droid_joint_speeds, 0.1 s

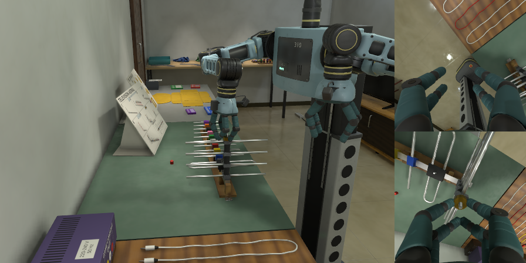R joints 78 2 -85 85 -107 92 162, 431 82 212, 8 2 -100, -16 99 0, 17, tips 19 -16 131, 19 17 131, -19 5 126, -19 -5 126. L joints 109 107 -93 132 -84 106 -30, 295 409 313, -2 1 -100, 56 -83 -1, 50, tips 19 33 131, 19 -33 131, -19 -33 131, -19 33 131. Torso joints 745. Base. Camera 864 990 579, -33 -88 -33, -93 36 -1

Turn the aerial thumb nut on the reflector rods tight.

[0.00, 0.00, 0.00, 0.00, 0.00, 0.00, 0.00, 0.98, -0.001, -0.105, 0.045, 0.010, 0.145, 0.080, 0.000, 0.087, 0.047, 0.000, -0.078, 0.048, 0.00, 0.00, 0.00, 0.00, 0.00, 0.00, 0.00, 0.55, 0.000, 0.000, 0.000, 0.000, 0.000, 0.000, 0.000, 0.000, 0.000, 0.000, 0.000, 0.000, 0.000, 0.000, 0.000, 0.00]
